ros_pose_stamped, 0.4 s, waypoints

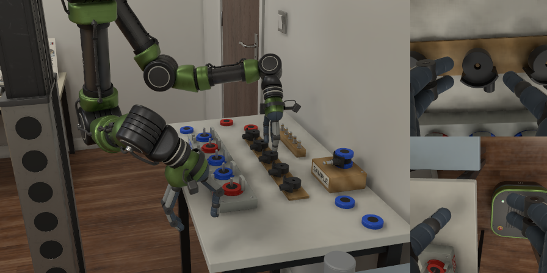R 246 -451 971, 13 2 -99, -99 -8 -13, 62, tips 0 -40 146, 12 39 147, -12 39 147. L 573 -1 913, 0 1 -100, -14 -99 0, 55, tips 0 36 146, 12 -35 147, -12 -35 146. Base. Camera 108 -1292 1510, 18 91 -39, 98 -20 -3
right_pose: {position: {x: 0.2456, y: -0.4506, z: 0.9708}, orientation: {x: -0.734, y: 0.675, z: -0.044, w: 0.051}}
right_gripper: {position: 0.0621}
right_thumb: {thumb_x: 0.0000, thumb_y: -0.0405, thumb_z: 0.1460}
right_index: {index_x: 0.0115, index_y: 0.0387, index_z: 0.1468}
right_middle: {middle_x: -0.0115, middle_y: 0.0389, middle_z: 0.1468}
left_pose: {position: {x: 0.5733, y: -0.0009, z: 0.9128}, orientation: {x: -0.997, y: 0.072, z: 0.002, w: 0.002}}
left_gripper: {position: 0.0549}
left_thumb: {thumb_x: 0.0000, thumb_y: 0.0365, thumb_z: 0.1457}
left_index: {index_x: 0.0115, index_y: -0.0355, index_z: 0.1468}
left_middle: {middle_x: -0.0115, middle_y: -0.0355, middle_z: 0.1465}
base: {forward: 0.0000, left: 0.0000, turn_left: 0.000}

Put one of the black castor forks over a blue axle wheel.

right_pose: {position: {x: 0.2454, y: -0.4502, z: 0.9714}, orientation: {x: -0.731, y: 0.679, z: -0.044, w: 0.051}}
right_gripper: {position: 0.0629}
right_thumb: {thumb_x: 0.0000, thumb_y: -0.0409, thumb_z: 0.1460}
right_index: {index_x: 0.0115, index_y: 0.0386, index_z: 0.1468}
right_middle: {middle_x: -0.0115, middle_y: 0.0386, middle_z: 0.1468}
left_pose: {position: {x: 0.5724, y: -0.0004, z: 0.8775}, orientation: {x: -0.997, y: 0.073, z: 0.001, w: 0.002}}
left_gripper: {position: 0.0551}
left_thumb: {thumb_x: 0.0000, thumb_y: 0.0362, thumb_z: 0.1457}
left_index: {index_x: 0.0115, index_y: -0.0364, index_z: 0.1468}
left_middle: {middle_x: -0.0115, middle_y: -0.0353, middle_z: 0.1465}
base: {forward: 0.0007, left: 0.0005, turn_left: 0.000}
